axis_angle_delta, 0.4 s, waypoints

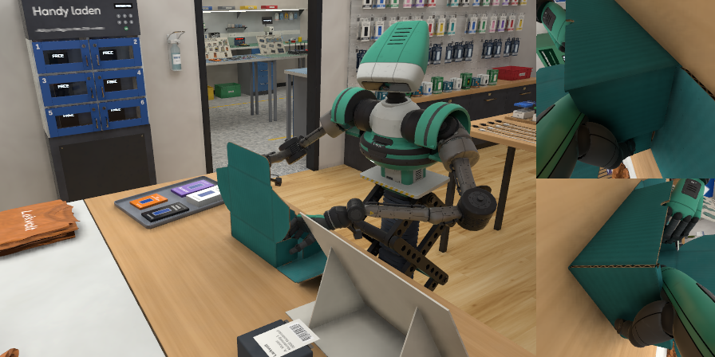R 593 -113 29, 61 0 -80, 0 100 0, 5, tips 13 36 124, 21 55 124, 5 56 124, -13 57 121, -27 56 110. L 609 129 42, 82 3 -57, -3 100 0, 1, tips 12 -36 124, 20 -53 125, 3 -52 126, -13 -52 122, -28 -51 110. Base. Camera 1305 1065 706, -52 -78 -35, -83 56 -2

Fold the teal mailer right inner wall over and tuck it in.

right position: 0.3 0.0 -1.1; rotation: 0.38 -0.60 0.71 1.6; gripper: 0.0; thumb: 0.3 1.8 -0.6; index: 0.0 -0.4 -0.1; middle: 0.0 -0.2 -0.1; ring: 0.0 -0.1 0.0; little: 0.0 0.0 0.0
left position: 0.0 0.5 2.3; rotation: -0.30 -0.94 -0.14 1.6; gripper: 0.9; thumb: 0.1 0.5 -0.1; index: 0.0 -0.8 0.0; middle: 0.0 -0.7 -0.1; ring: 0.0 -0.8 0.0; little: 0.1 -0.7 0.0
base: 0.0 0.0 0.0
